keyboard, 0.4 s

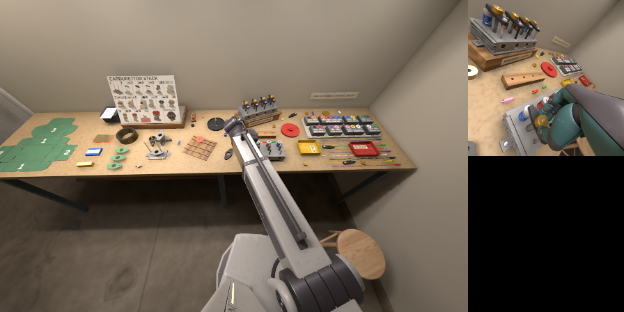R 86 705 591, -1 100 1, 88 0 48, 15, tips 11 32 121, 25 61 123, 5 61 123, -8 29 64, -17 31 56. Base. Camera 1678, 0 82 58, 100 0 0

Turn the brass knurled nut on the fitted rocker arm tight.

> r3 thumb -14 -24 11 index 4 15 5 middle -1 14 6 ring 0 -1 1
